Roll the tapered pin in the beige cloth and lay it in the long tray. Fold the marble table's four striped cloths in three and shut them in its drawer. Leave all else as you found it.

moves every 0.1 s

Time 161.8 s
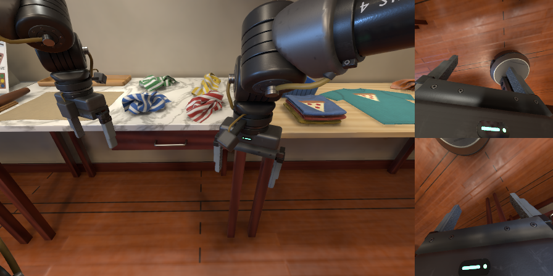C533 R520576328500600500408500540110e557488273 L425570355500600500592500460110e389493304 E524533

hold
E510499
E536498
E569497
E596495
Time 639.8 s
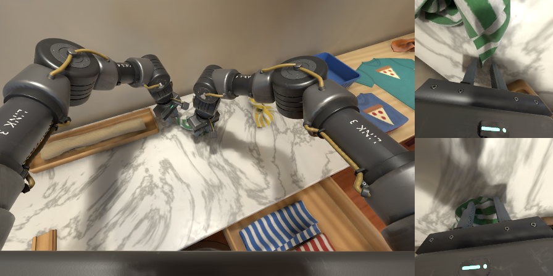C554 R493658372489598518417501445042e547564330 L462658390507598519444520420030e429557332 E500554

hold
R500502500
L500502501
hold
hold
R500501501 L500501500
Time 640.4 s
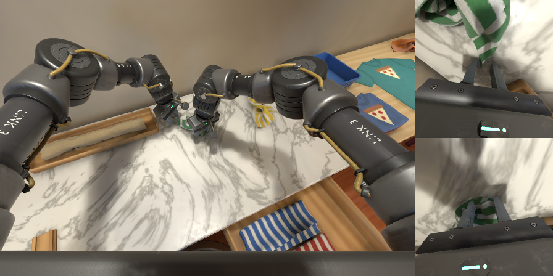C554 R493658372489598518417501445042e547564330 L462658391507598519444520420030e429557332 E500554

hold
R500502500 L500502501
hold
L500501500
hold
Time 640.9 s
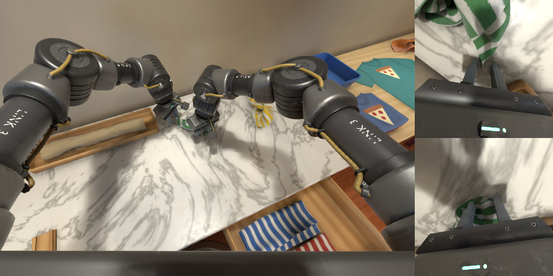C554 R493658372489598518417501445041e547564330 L462658390507598519444520420030e429557332 E500554

L500502501
R500501500
hold
L500501500
hold
R500502500
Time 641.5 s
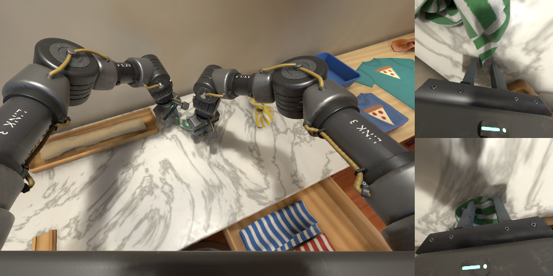C554 R493658372489598518417501445042e547564330 L462658390507598519444520420030e429557332 E500554

L500502501
R500501500
hold
L500501500
R500502501
hold
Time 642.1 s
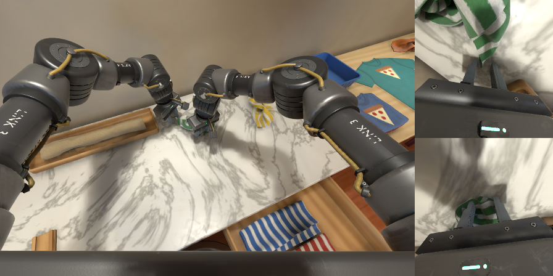C554 R493658372489598518416501445041e547564330 L462658390507598519444520420030e429557332 E500554

L500502501
R501501500500500500495 L500502501500500499497
hold
R500502501 L501501501500500500500
hold
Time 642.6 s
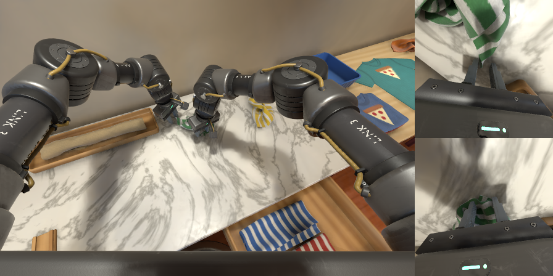C554 R493658373489598518416501445037e547564330 L462658390507598519444520420027e429557332 E500554

R500501500500500501496 L500501501500500500497
hold
R500502500499500500497 L500501501
hold
R500502500500500500497
